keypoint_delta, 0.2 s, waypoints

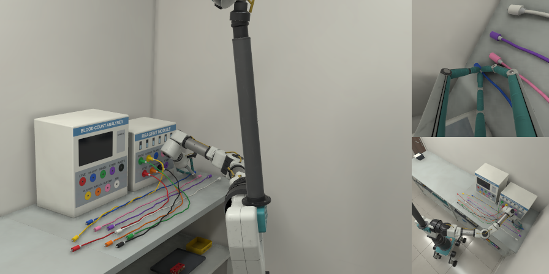R -33 741 2275, 37 61 70, -28 79 -54, 4, tips 0 -8 199, 8 4 199, -8 4 200. Base. Camera 1660, 1 23 97, 100 -6 0

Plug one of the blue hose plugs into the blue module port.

R499488498498503497501496502t500510496i486492494m515492494 B500500500
